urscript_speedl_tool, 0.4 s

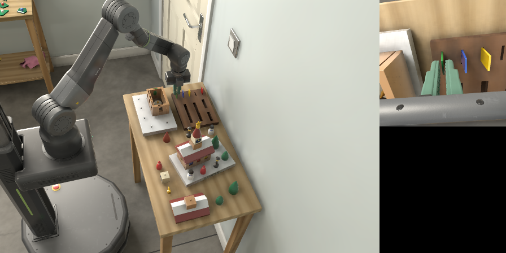R 27 1217 1219, 0 100 0, 96 0 28, 8. Base. Camera 1273, 6 77 64, 100 -7 0

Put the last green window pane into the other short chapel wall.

speedl(in_tool([0.001, 0.000, -0.005, 0.00, 0.00, 0.00]), a=5)
rq_move(255)
set_base([0.000, 0.000, 0.000])
